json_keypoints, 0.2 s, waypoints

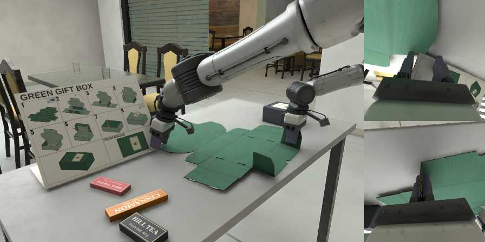R 448 -85 35, 3 7 -100, -40 92 5, 2. L 685 343 33, 24 19 -95, -60 80 1, 45. Base. Camera -226 707 458, 84 -43 -33, -46 -89 -3
{"right": {"points": [444.7, -92.9, 154.6, 452.2, -94.9, 34.4, 443.3, -74.6, 35.5]}, "left": {"points": [656.5, 320.3, 147.6, 665.3, 368.5, 33.4, 704.2, 316.6, 32.9]}, "base": [0.0, 0.0, 0.000]}

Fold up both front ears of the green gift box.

{"right": {"points": [439.9, -102.7, 148.9, 444.4, -113.0, 28.9, 436.0, -91.8, 29.0]}, "left": {"points": [655.3, 338.9, 142.4, 665.6, 386.3, 28.2, 704.1, 336.4, 28.3]}, "base": [0.0, -0.1, 0.000]}
